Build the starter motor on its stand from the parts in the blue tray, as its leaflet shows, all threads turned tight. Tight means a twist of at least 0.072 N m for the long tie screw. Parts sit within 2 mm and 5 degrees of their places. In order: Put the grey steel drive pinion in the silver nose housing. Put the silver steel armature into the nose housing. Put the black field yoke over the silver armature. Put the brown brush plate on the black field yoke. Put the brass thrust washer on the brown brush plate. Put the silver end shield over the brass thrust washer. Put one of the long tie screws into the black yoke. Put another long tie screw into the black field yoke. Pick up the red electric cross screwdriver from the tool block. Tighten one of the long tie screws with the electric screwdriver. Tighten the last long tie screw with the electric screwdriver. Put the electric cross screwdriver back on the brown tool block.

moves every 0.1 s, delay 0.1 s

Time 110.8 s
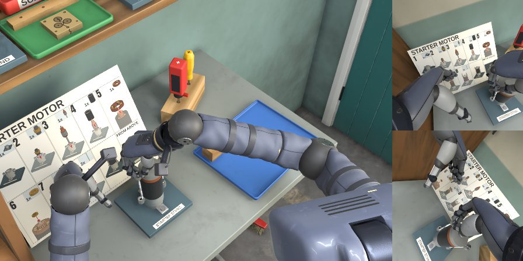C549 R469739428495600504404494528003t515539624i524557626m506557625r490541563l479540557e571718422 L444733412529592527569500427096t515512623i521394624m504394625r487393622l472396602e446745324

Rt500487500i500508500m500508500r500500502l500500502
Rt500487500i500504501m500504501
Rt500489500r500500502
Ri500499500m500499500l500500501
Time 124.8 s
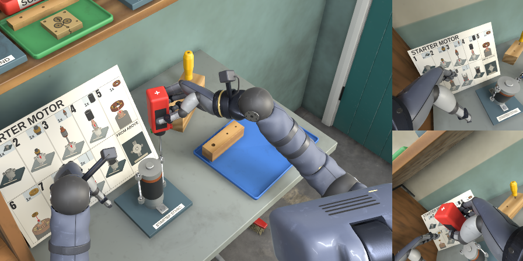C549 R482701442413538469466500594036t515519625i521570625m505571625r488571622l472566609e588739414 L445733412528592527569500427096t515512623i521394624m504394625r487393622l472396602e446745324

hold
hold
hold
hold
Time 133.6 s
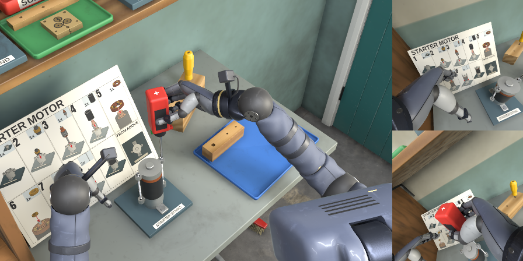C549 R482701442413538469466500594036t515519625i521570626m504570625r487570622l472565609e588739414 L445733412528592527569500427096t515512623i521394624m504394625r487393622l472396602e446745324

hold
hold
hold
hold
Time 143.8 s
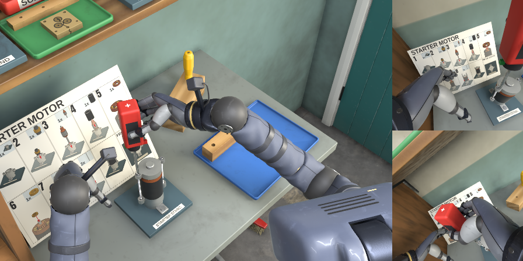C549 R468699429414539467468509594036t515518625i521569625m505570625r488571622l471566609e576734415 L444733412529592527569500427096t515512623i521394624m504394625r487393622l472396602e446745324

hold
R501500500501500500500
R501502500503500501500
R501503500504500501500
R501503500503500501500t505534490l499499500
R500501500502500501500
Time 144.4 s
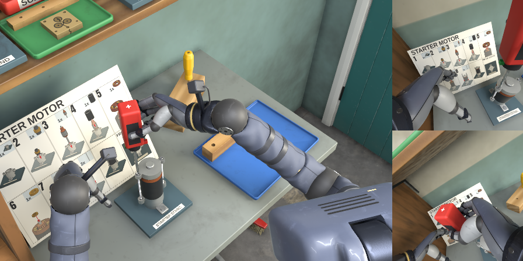C549 R468700430414539469468505595036t515518625i521569625m505570625r488571622l471566609e577735415 L444733412529592527569500427096t515512623i521394624m504394625r487393622l472396602e446745324

R500500499
Rt503533490i499484496r500496499l502501500
hold
hold
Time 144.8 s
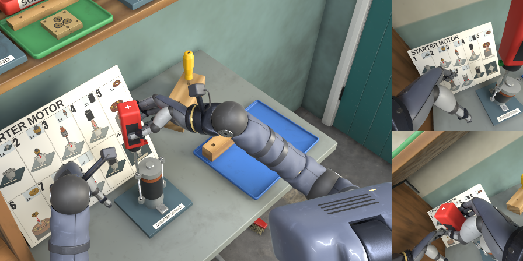C549 R468700430413539469468503595036t516519625i521570625m505570625r488570621l471565609e577736414 L444733412529592527569500427096t515512623i521394624m504394625r487393622l472396602e446745324

R501499499501500501500t502533490l501499500
R501500498503500502500
hold
hold
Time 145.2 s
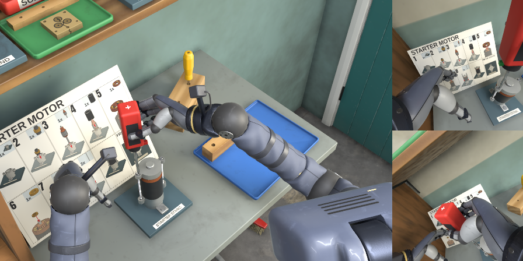C549 R468700429413539470468501595036t516519625i521570625m505570625r488570621l473566609e578737414 L444733412529592527569500427096t515512623i521394624m504394625r487393622l472396602e446745324

hold
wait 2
R501500500501500501500
R501500500502500501500
R501502500
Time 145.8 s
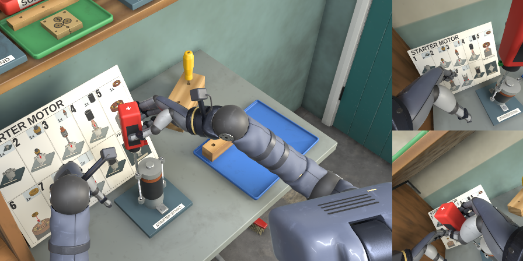C549 R468701429412538471468499595036t516519625i521570625m505570625r488570621l473566609e578737414 L444733412529592527569500427096t515512623i521394624m504394625r487393622l472396602e446745324

R501503500t501533490m500488496
R500503500
R500502500
hold
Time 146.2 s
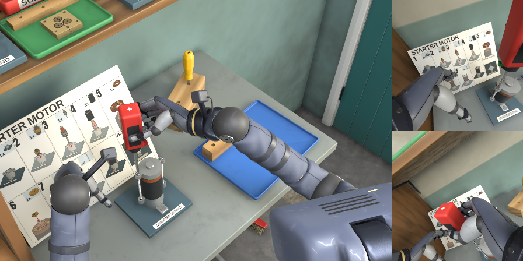C549 R468701429412538471468498595036t517519625i521570625m504570625r488570621l473565609e579738413 L445733412528592527569500427096t515512623i521394624m504394625r487393622l472396602e446745324

R500502500
hold
Rt500533490
hold
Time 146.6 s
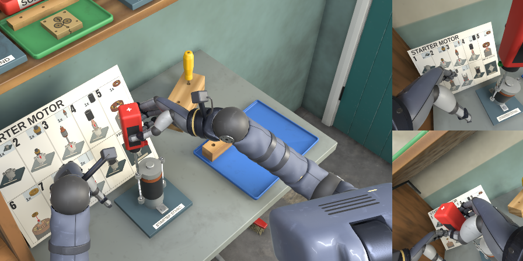C549 R468701429412538471468498595036t517519625i521570625m504570625r488570621l473565609e579738413 L445733412528592527569500427096t515512623i521394624m504394625r487393622l472396602e446745324

hold
hold
hold
Rt499533490
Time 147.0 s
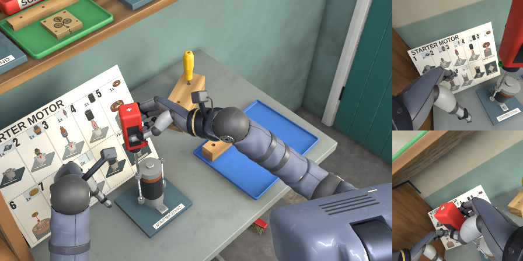C549 R468701429412538471468498595036t517519625i521570626m504570625r488570621l473565609e579738413 L445733412528592527569500427096t515512623i521394624m504394625r487393622l472396602e446745324

hold
hold
hold
hold
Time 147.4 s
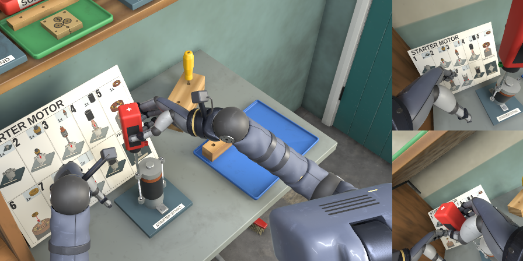C549 R468701429412538471468498595036t517519625i521570626m504570625r488570621l473565609e579738413 L445733412528592527569500427096t515512623i521394624m504394625r487393622l472396602e446745324

hold
Rt498533490
hold
hold
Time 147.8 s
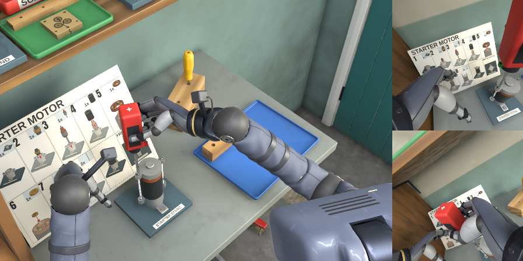C549 R468701429412538471468498595036t517519625i521570626m504570625r488570621l473565609e579738413 L445733412528592527569500427096t515512623i521394624m504394625r487393622l472396602e446745324

hold
hold
Rt497533490
hold
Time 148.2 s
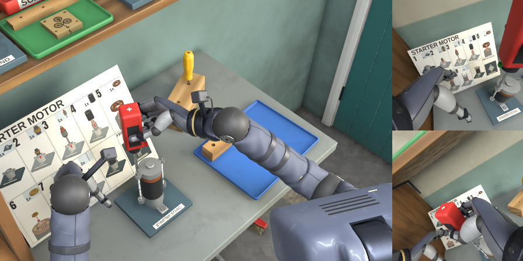C549 R468701429412538471468498595036t517519625i521570626m504570625r488570621l473565609e579738413 L445733412528592527569500427096t515512623i521394624m504394625r487393622l472396602e446745324

hold
hold
hold
hold
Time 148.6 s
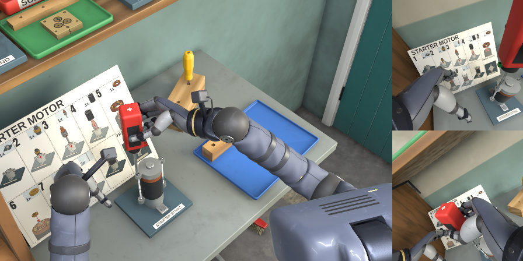C549 R468701429412538471468498595036t516519625i521570626m504570625r488570621l473565609e579738413 L445733412528592527569500427096t515512623i521394624m504394625r487393622l472396602e446745324

hold
Rt496533490i500484496
hold
hold
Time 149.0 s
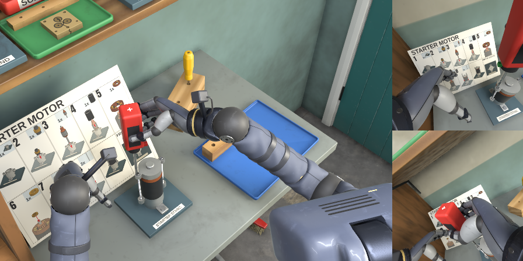C549 R468701429412538471468498595036t516519625i521570626m504570625r488570621l473565609e579738413 L445733412528592527569500427096t515512623i521394624m504394625r487393622l472396602e446745324

hold
hold
hold
hold
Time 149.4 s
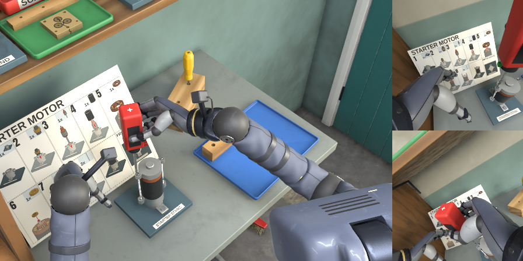C549 R468701429412538471468498595036t516519625i521570626m504570625r488570621l473565609e579738413 L445733412528592527569500427096t515512623i521394624m504394625r487393622l472396602e446745324

hold
hold
hold
hold
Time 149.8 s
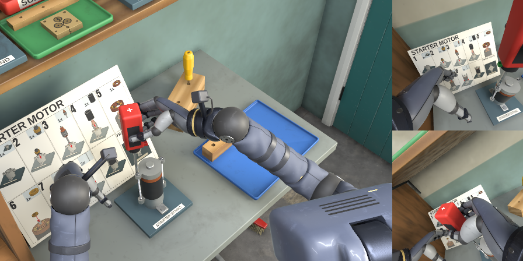C549 R468701429412538471468498595036t515519625i521570626m504570625r488570621l473565609e579738413 L445733412528592527569500427096t515512623i521394624m504394625r487393622l472396602e446745324

hold
hold
hold
hold
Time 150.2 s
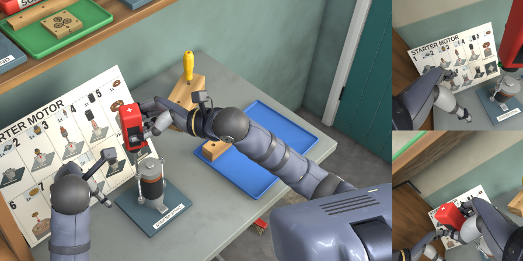C549 R468701429412538471468498595036t515519625i521570626m504570625r488570621l473566609e579738413 L445733412528592527569500427096t515512623i521394624m504394625r487393622l472396602e446745324

hold
hold
hold
hold
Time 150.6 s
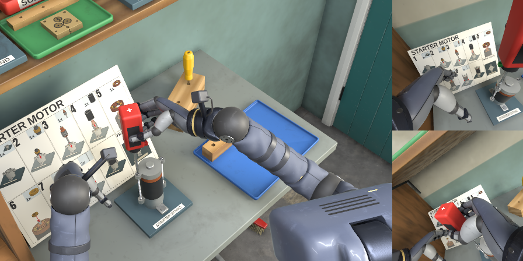C549 R468701429412538471468498595036t515519625i521570626m504570625r488570621l473566609e579738413 L445733412528592527569500427096t515512623i521394624m504394625r487393622l472396602e446745324

hold
hold
hold
hold
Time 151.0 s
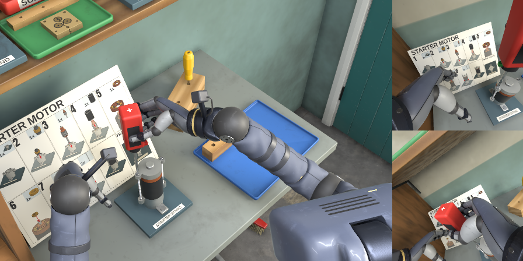C549 R468701429412538471468498595036t515519625i521570626m504570625r488570621l473566609e579738413 L445733412528592527569500427096t515512623i521394624m504394625r487393622l472396602e446745324

hold
hold
hold
hold
